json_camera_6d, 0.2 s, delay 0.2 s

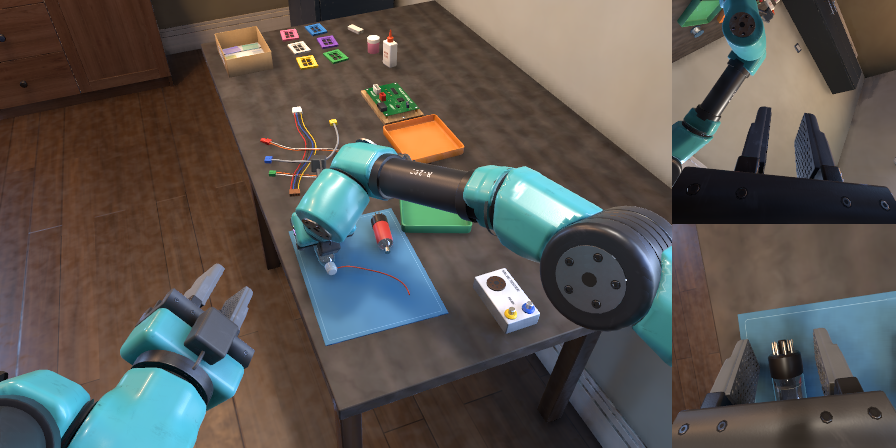R -32 18 977, -13 22 97, 95 -24 19, 54. L -114 69 550, 22 -59 78, -71 -64 -29, 26. Camera 708, -4 -73 -69
{"right": {"position": [-0.032, 0.018, 0.977], "rotation": [-0.270, -0.946, 0.178, 0.954, -0.237, 0.185], "gripper": 0.054}, "left": {"position": [-0.114, 0.069, 0.550], "rotation": [-0.672, 0.489, 0.557, -0.709, -0.644, -0.290], "gripper": 0.026}}

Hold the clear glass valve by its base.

{"right": {"position": [-0.032, 0.018, 0.977], "rotation": [-0.270, -0.946, 0.177, 0.954, -0.237, 0.185], "gripper": 0.009}, "left": {"position": [-0.114, 0.069, 0.550], "rotation": [-0.672, 0.489, 0.557, -0.708, -0.644, -0.289], "gripper": 0.026}}
